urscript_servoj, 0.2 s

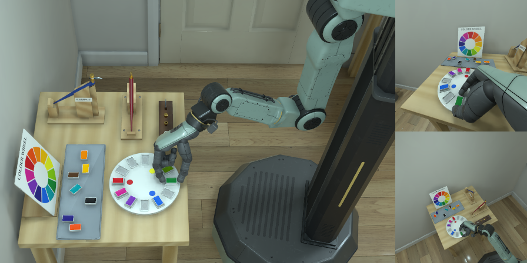R joints -26 -8 131 18 -77 33, 428 300 34, -13 59 -80, 98 17 -3, 18, tips 20 29 148, 20 80 150, 9 52 82, -13 49 74. Torso joints 550. Camera 279 1141 1460, 6 -58 -81, -98 -18 6
servoj([-0.4618, -0.1345, 2.2810, 0.3082, -1.3465, 0.5765])
rq_move(215)
set_thumb([0.020, 0.029, 0.148])
set_index([0.020, 0.080, 0.150])
set_middle([0.009, 0.052, 0.082])
set_ring([-0.013, 0.049, 0.074])
set_torso([0.550])

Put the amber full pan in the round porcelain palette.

servoj([-0.4618, -0.1214, 2.3016, 0.3060, -1.3790, 0.5865])
rq_move(208)
set_thumb([0.020, 0.028, 0.148])
set_index([0.019, 0.084, 0.150])
set_middle([0.009, 0.051, 0.086])
set_ring([-0.013, 0.048, 0.078])
